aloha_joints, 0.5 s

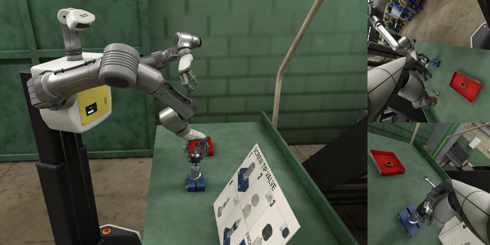R joints 108 37 -117 102 -115 22 -119, 566 16 141, 0 0 -100, 68 74 0, 35, tips 14 24 134, 26 76 135, 8 75 135, -11 46 60. L joints 11 81 13 119 -73 79 116, 446 349 336, 44 12 -89, -3 99 12, 53, tips 13 -16 134, 26 -85 136, 7 -85 135, -11 -44 71. Torso joints 802. Base. Camera 915 -1043 784, -32 86 -40, 94 34 -2
[0.198, 1.414, 0.228, 2.081, -1.280, 1.374, 2.030, 0.52, 0.013, -0.016, 0.134, 0.026, -0.085, 0.136, 0.007, -0.085, 0.135, -0.011, -0.044, 0.071, 1.883, 0.654, -2.042, 1.783, -1.999, 0.379, -2.068, 0.34, 0.014, 0.024, 0.134, 0.026, 0.076, 0.135, 0.008, 0.075, 0.135, -0.011, 0.046, 0.060, 0.802, 0.000, 0.000, 0.000]

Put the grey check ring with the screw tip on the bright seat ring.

[0.196, 1.413, 0.229, 2.081, -1.280, 1.374, 2.030, 0.52, 0.013, -0.015, 0.134, 0.026, -0.085, 0.136, 0.007, -0.085, 0.135, -0.011, -0.044, 0.071, 1.819, 0.645, -2.010, 1.774, -2.084, 0.410, -2.028, 0.20, 0.012, 0.063, 0.119, 0.023, 0.055, 0.128, 0.007, 0.057, 0.128, -0.011, 0.045, 0.060, 0.802, 0.000, 0.000, 0.000]
